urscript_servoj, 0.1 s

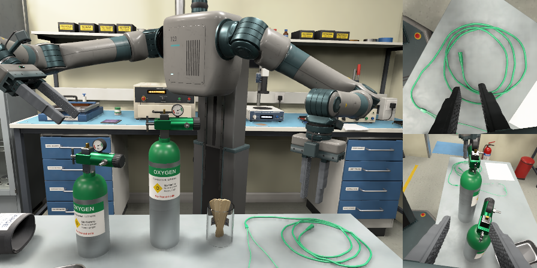R joints 78 18 -75 68 -56 86 -79, 608 48 347, -47 61 -64, 79 61 0, 70. L joints -55 41 45 137 58 -96 1, 169 527 132, 0 0 -100, 11 99 0, 32. Torso joints 853. Base. Camera 946 774 472, -75 -63 -22, -65 76 2
servoj([1.3560, 0.3091, -1.3084, 1.1890, -0.9689, 1.4980, -1.3788]) # right
rq_move(115) # right
servoj([-0.9678, 0.7159, 0.7908, 2.3959, 1.0196, -1.6710, 0.0096]) # left
rq_move(191) # left
set_torso([0.853])
set_base([0.000, 0.000, 0.0000])

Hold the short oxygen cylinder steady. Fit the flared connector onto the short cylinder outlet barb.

servoj([1.2520, 0.3018, -1.2727, 1.1229, -0.9486, 1.3810, -1.4080]) # right
servoj([-0.9790, 0.5483, 0.7178, 2.3403, 0.8715, -1.5915, -0.1637]) # left
set_base([0.000, 0.000, -0.0004])
